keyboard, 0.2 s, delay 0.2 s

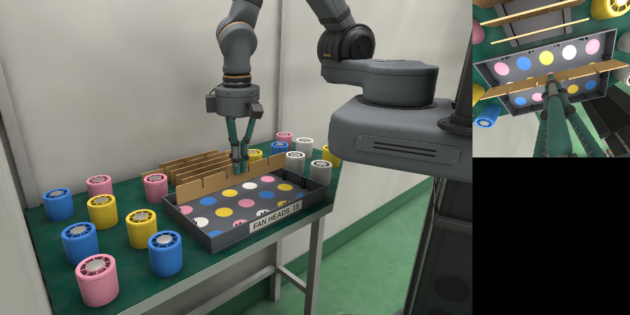R 2 301 708, 0 100 0, 37 0 93, 7. Base. Camera 389, 0 36 93, 100 1 0

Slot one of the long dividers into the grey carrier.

> f15 x7
